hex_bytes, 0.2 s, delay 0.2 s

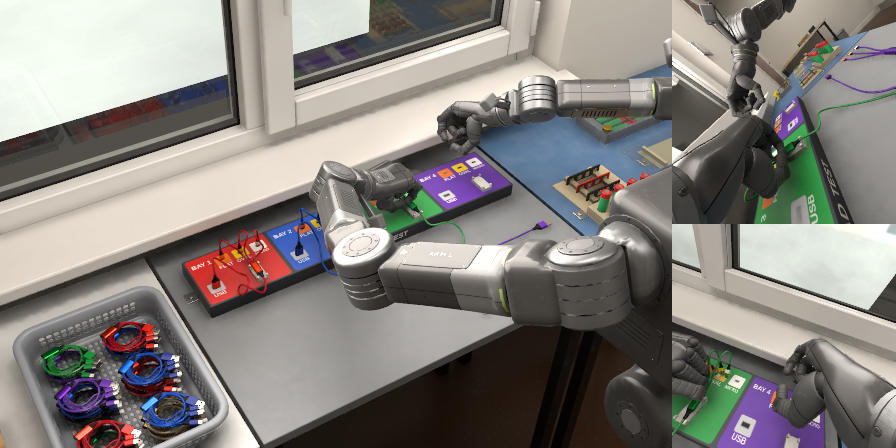R 230 1053 1416, -41 91 -10, -51 -14 85, 5, tips 18 32 107, 18 62 108, 7 43 75, -10 40 66, -22 39 60. L 139 1119 1313, 26 90 36, -79 41 -46, 0, tips 16 -44 105, 19 -53 107, 7 -45 62, -10 -43 56, -22 -42 51. Base. Camera 1160, 0 67 75, 100 0 0

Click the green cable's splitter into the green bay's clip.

800800800800800800F288008008008008008008008008008008008008008008008047E17D37F18187F8FFF7E68568547E67B28538007F37D87FD7EE7E47FB7F37E5800800800
